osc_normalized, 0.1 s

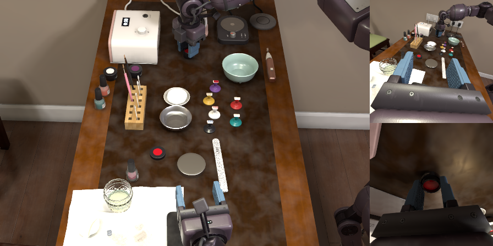R 793 -497 34, -1 -1 -100, -72 69 0, 34. L 771 170 198, 19 -98 0, -98 -19 -2, 66. Camera 806 760 1047, 0 -68 -73, -100 -2 2

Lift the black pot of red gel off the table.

[-0.002, 0.039, 0.061, 0.000, 0.001, 0.021, 1.00, 0.000, 0.000, 0.000, 0.000, 0.000, 0.000, -0.41]
